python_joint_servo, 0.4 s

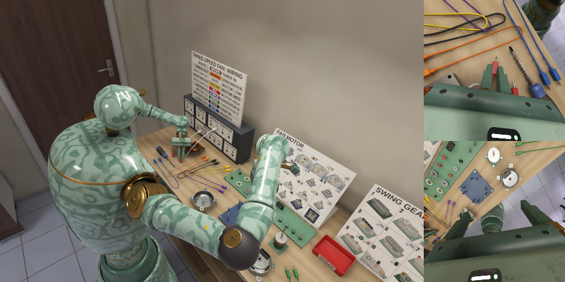R joints 151 73 -123 109 -117 129 -164, 400 -402 311, 0 1 -100, -47 -88 -1, 110. L joints 83 44 -102 76 153 -88 -84, 453 207 16, -40 -52 -76, -79 62 0, 11. Torso joints 307. Base. Camera -72 -697 932, 51 61 -60, 79 -62 4
right.servo_j([2.633, 1.282, -2.140, 1.901, -2.040, 2.245, -2.866])
right.gripper.move(0.110)
left.servo_j([1.447, 0.768, -1.780, 1.325, 2.667, -1.537, -1.459])
left.gripper.move(0.011)
torso.move(0.307)
base.move(0.000, 0.000, 0.000)

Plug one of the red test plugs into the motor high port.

right.servo_j([2.638, 1.284, -2.140, 1.904, -2.042, 2.250, -2.867])
left.servo_j([1.508, 0.850, -1.780, 1.433, 2.657, -1.488, -1.367])
left.gripper.move(0.000)
